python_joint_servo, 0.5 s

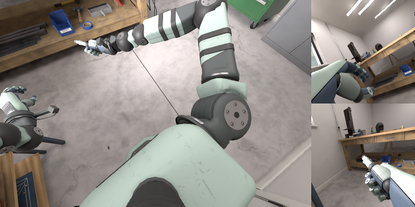R joints 111 44 52 102 -2 7 -10, 596 -63 750, 9 86 -51, 100 -6 7, 0, tips 55 80 67, 19 34 50, 5 31 48, -10 29 45. L joints 142 6 8 130 13 72 21, 559 180 763, 73 -19 -66, -69 -25 -68, 21, tips 13 -22 104, 20 -57 105, 6 -56 105, -8 -34 55. Torso joints 444. Base. Head -40 66. Camera 100 -39 1153, 31 -26 -91, -64 -76 0
right.servo_j([1.941, 0.776, 0.905, 1.785, -0.042, 0.117, -0.171])
right.gripper.move(0.000)
right.move_thumb(0.055, 0.080, 0.067)
right.move_index(0.019, 0.034, 0.050)
right.move_middle(0.005, 0.031, 0.048)
right.move_ring(-0.010, 0.029, 0.045)
left.servo_j([2.471, 0.101, 0.148, 2.275, 0.225, 1.254, 0.369])
left.gripper.move(0.021)
left.move_thumb(0.013, -0.022, 0.104)
left.move_index(0.020, -0.057, 0.105)
left.move_middle(0.006, -0.056, 0.105)
left.move_ring(-0.008, -0.034, 0.055)
torso.move(0.444)
base.move(0.000, 0.000, 0.000)
head.move(-0.700, 1.148)

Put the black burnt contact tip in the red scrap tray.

right.servo_j([1.951, 0.778, 0.910, 1.789, -0.030, 0.115, -0.164])
right.move_thumb(0.054, 0.080, 0.067)
right.move_index(0.020, 0.037, 0.047)
right.move_middle(0.004, 0.036, 0.045)
right.move_ring(-0.010, 0.031, 0.041)
left.servo_j([2.488, 0.100, 0.150, 2.278, 0.231, 1.239, 0.374])
left.gripper.move(0.022)
left.move_thumb(0.012, -0.022, 0.104)
torso.move(0.392)
